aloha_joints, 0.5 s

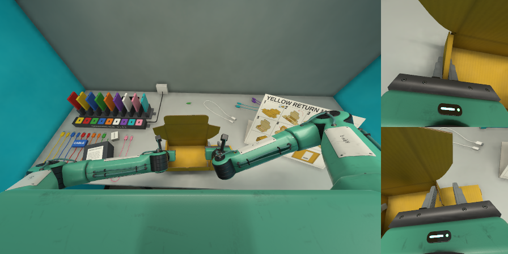R joints 65 34 -119 128 -3 -90 112, 455 -120 105, 78 1 -63, 3 -100 2, 40. L joints 33 39 -83 119 2 -80 85, 447 131 24, 57 1 -82, 2 -100 0, 9. Torso joints 774. Base. Head 0 55. Camera 125 0 734, 57 0 -82, 0 -100 0
[0.578, 0.685, -1.456, 2.077, 0.042, -1.402, 1.490, 0.08, 1.142, 0.596, -2.085, 2.226, -0.057, -1.578, 1.957, 0.36, 0.774, 0.000, 0.000, 0.000, 0.001, 0.962]

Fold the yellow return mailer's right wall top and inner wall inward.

[0.569, 0.689, -1.466, 2.067, -0.007, -1.382, 1.503, 0.07, 1.303, 0.795, -2.059, 2.234, 0.421, -1.281, 1.713, 0.36, 0.773, 0.000, 0.000, 0.000, 0.001, 0.961]
